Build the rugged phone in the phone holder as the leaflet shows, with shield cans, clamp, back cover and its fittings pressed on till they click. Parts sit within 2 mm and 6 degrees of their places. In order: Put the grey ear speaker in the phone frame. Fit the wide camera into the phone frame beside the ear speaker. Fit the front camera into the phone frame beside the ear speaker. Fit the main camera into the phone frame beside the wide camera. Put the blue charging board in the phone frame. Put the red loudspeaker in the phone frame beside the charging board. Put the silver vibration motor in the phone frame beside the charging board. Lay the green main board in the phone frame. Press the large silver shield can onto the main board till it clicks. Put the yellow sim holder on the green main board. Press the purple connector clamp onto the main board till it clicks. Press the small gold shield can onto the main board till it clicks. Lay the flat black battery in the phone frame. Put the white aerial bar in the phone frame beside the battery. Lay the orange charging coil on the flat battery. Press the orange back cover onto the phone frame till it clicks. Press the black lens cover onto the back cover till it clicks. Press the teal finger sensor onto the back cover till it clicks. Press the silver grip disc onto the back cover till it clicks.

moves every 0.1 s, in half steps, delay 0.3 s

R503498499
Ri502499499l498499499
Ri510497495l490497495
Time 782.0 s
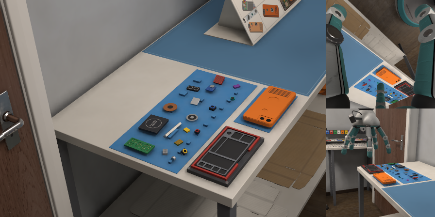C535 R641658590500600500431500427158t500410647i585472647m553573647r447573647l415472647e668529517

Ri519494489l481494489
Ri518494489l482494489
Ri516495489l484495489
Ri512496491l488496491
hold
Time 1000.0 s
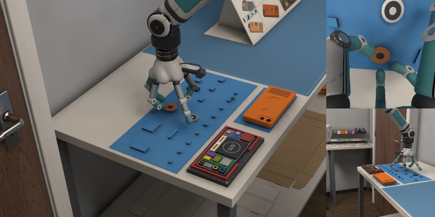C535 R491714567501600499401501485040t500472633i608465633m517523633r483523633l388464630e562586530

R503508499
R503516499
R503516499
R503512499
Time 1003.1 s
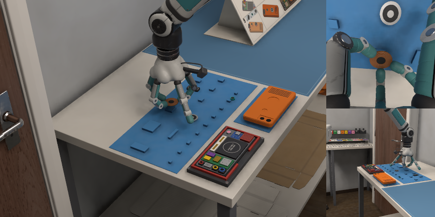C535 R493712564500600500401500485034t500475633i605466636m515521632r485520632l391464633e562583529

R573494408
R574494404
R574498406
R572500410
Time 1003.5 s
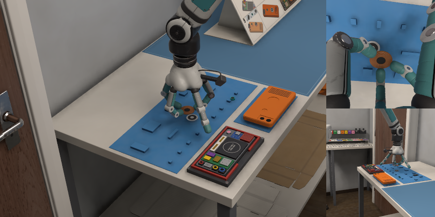C535 R505710548500600500401500485034t500475633i605466636m515521632r485520632l391464633e566569521

R564502422
R554506434497500501500
R539508452
R525508470
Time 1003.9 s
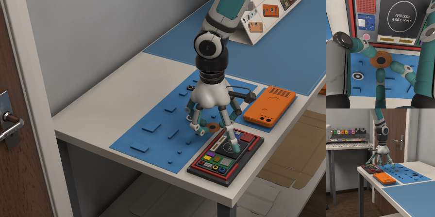C535 R521709527500600500401500485034t500475633i605466636m515521632r485520632l391464633e569558511

R513504486
hold
hold
hold
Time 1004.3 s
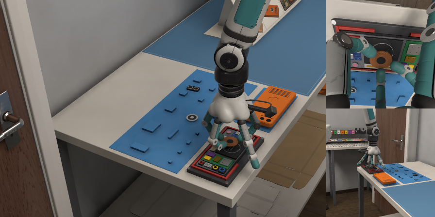C535 R529711515499600500401499485034t500475633i605466636m515521632r485520632l391464633e570556506

R502504501
R502510501502500501500
R502510501
R503506499
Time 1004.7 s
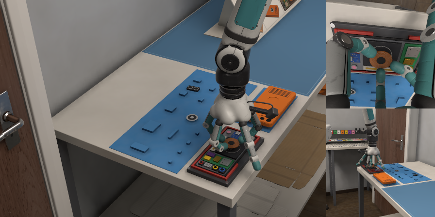C535 R529712515500600499401500485034t500475633i605466636m515521632r485520632l391464633e570556506

hold
R502500501
hold
hold
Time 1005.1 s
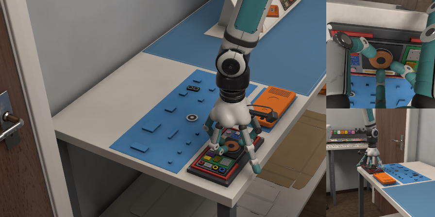C535 R529714515500600500401500484034t500475633i605466636m515521632r485520632l391464633e569557506

Ri502499498m500499500r499499500
Ri501500499r500499500
Rt500499500i501500500m500501500r500501500
Rr500501500
Rt500498500m501502500r499502500
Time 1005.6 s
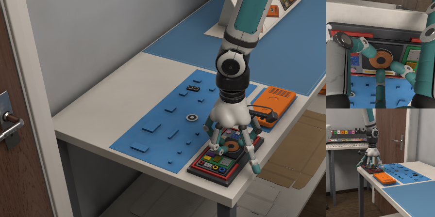C535 R529714515499600500401499485034t500475633i605466636m515520633r485520633l391464633e568557506

Rt500497500i504498496m502502500r498502500l498499498
Ri506498495
Ri506498495l497499497
Ri504498496r500501500
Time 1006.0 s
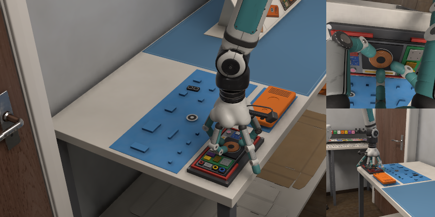C535 R529714515499600500401499485037t500474633i605466636m515522633r484521633l391464633e569557506

R504492500i502499498l497499497
R504486500l497499497
R502484501
R502486501l497499497
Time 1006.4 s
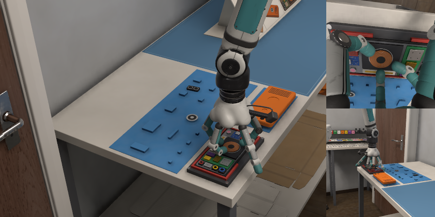C535 R529714515499600500401499485040t500472632i611464631m517523633r483523633l390464632e569557506

hold
hold
hold
R503504499501500498500
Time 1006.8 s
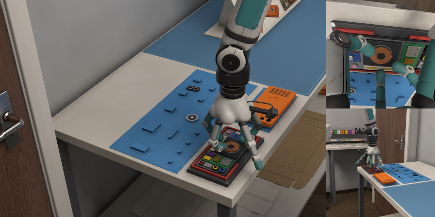C535 R529711515499600500401499485040t500472633i613463629m517523633r483523633l389464631e570555506

R503510497
R503512499
R502508501
R502504501
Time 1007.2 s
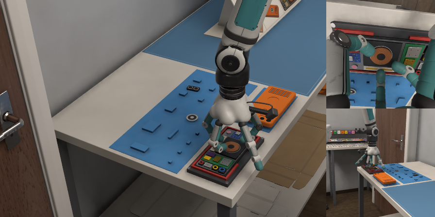C535 R529712515500600500401500485040t500472633i613463629m517523633r483523633l389464631e570556506

hold
R504498500
R507498499
R507498499
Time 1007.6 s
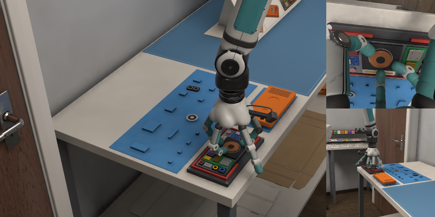C535 R529714515500600500401500485040t500472633i613463629m517523633r483523633l389464631e568557506

R505498498
hold
hold
R502496501
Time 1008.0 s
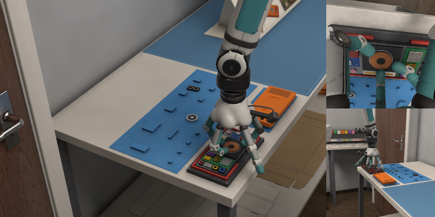C535 R530714515500600500401500485040t500472633i613463629m517523633r483523633l389464631e569557506

R502494501
R499486502
R499480502
R502486501
hold
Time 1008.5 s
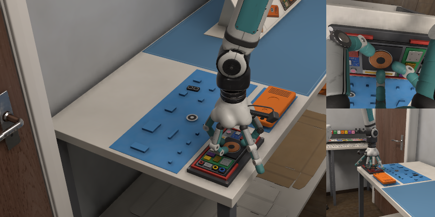C535 R530714514500600500401500484040t500472633i613463629m517523633r483523633l389464631e569557506

hold
R502498501
R504496502498502499500t500498500m501501500r499501500
R507490508498504499500t500495502m503504502r497504502
R512486517500508500500t500492506m505507506r495507506
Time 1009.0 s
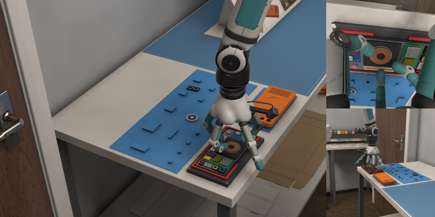C535 R530711515500600500401500485040t500472633i613463629m517523633r483523633l389464631e570555505

R521484531500514500500t500490509m506508509r494508509
R530486545500520500500t500489511m506509511r495506509
R538488557500524500500t500489508m506509508r493509508
R543490566500528500500t500489504m506509504r493509505
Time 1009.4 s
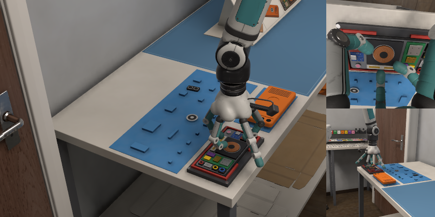C535 R531710517501600500401501488049t500467635i613463629m519526635r481526635l389464631e571554507

R546492572502532501500t500489502m506509502r493510503
R548494577502534501500t500489501m507509501r493510501
R550496578500534500500t500492500m506507500r495508500
R548498577501534498500
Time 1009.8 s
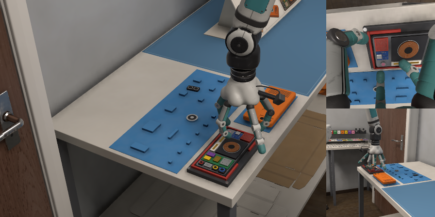C535 R538707528501600499400501506077t500453646i613463629m527538646r473537646l389464631e576551514

R548500573501534498500
R545502566500530500500t500499500r499501500
R539504559500526500500m500501500
R532506550503522499500
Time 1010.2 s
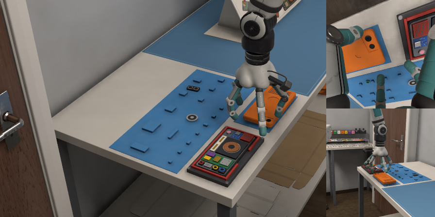C535 R549707545501600499405501532099t500442647i613463629m534546647r466547647l389464631e583550525

R524506535503516499500
R517506521500510500500
R508504510
hold
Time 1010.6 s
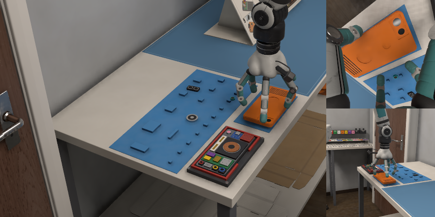C535 R557708559501600499414501551101t500441647i613463629m534547646r466548647l389464631e587552533

hold
R503498499
R503500499
R503508499502500501500
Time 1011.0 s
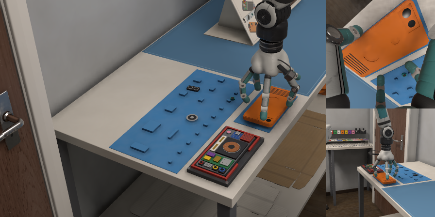C535 R559709562501600499416501555101t500441647i613463629m534548646r466548647l389464631e588553535

R503516497
R503518497
R502514501
R502508501
